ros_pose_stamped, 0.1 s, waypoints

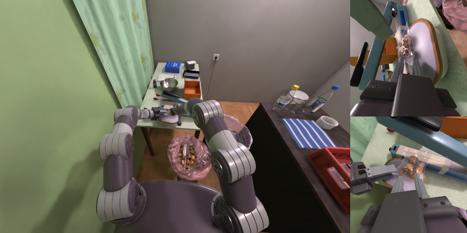R 641 69 867, 62 27 -74, 40 -91 0, 32. L 666 149 812, 54 -70 -46, -31 34 -89, 26. Base. Head 5 48. Camera 22 8 1504, 66 6 -75, 9 -100 0
right_pose: {position: {x: 0.6411, y: 0.0686, z: 0.8674}, orientation: {x: -0.912, y: -0.192, z: -0.354, w: 0.076}}
right_gripper: {position: 0.0321}
left_pose: {position: {x: 0.6657, y: 0.1489, z: 0.8121}, orientation: {x: -0.292, y: 0.803, z: -0.494, w: 0.159}}
left_gripper: {position: 0.0264}
base: {forward: 0.0000, left: 0.0000, turn_left: 0.000}
head: {pan: 0.087, tilt: 0.838}

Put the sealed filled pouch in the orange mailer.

right_pose: {position: {x: 0.6407, y: 0.0683, z: 0.8677}, orientation: {x: -0.912, y: -0.191, z: -0.355, w: 0.075}}
left_pose: {position: {x: 0.6703, y: 0.1429, z: 0.8088}, orientation: {x: -0.300, y: 0.799, z: -0.496, w: 0.162}}
base: {forward: -0.0001, left: -0.0001, turn_left: 0.000}
head: {pan: 0.070, tilt: 0.827}
